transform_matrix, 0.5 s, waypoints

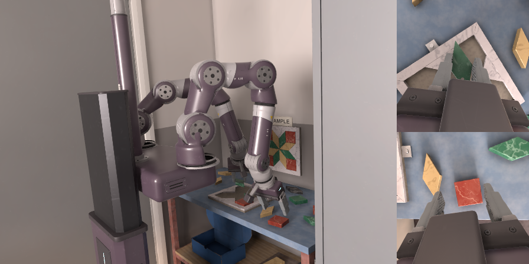R 340 -251 59, 45 7 -89, 15 -99 -1, 72. L 467 57 70, 37 39 -84, 73 -68 0, 37. Base. Camera -479 -927 527, 59 79 -16, 79 -61 -8
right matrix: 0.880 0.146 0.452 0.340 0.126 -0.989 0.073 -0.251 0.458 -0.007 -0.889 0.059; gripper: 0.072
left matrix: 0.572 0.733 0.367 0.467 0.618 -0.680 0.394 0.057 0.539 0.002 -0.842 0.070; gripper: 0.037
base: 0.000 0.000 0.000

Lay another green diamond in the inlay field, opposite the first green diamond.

right matrix: 0.880 0.151 0.450 0.339 0.133 -0.988 0.073 -0.260 0.456 -0.004 -0.890 0.045
left matrix: 0.598 0.709 0.374 0.460 0.600 -0.705 0.378 0.051 0.532 -0.002 -0.847 0.056; gripper: 0.027
